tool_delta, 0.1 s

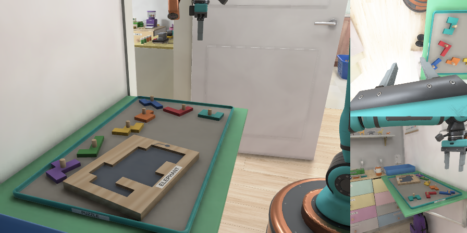R 100 169 1199, 0 100 0, -9 0 -100, 60. Camera 416, 0 40 92, 100 0 0

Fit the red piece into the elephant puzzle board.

R497513512500500500467
